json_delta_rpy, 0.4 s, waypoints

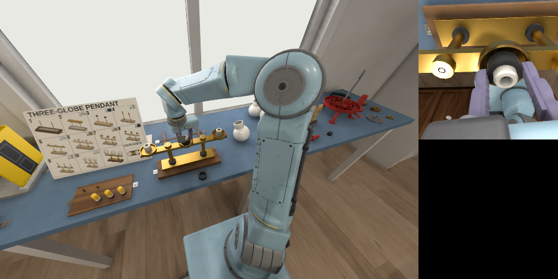R 451 136 1033, 0 0 -100, 19 -98 0, 38. Base. Camera 18 159 1430, 69 -23 -69, -32 -95 0

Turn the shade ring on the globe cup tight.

{"arm": {"position": {"x": 15.8, "y": -3.2, "z": -2.0}, "rotation": {"roll": 0.0, "pitch": 0.0, "yaw": -50.6}, "grip": 0.25}, "base": {"forward": 0.0, "left": 0.6, "turn_left": 0.0}}
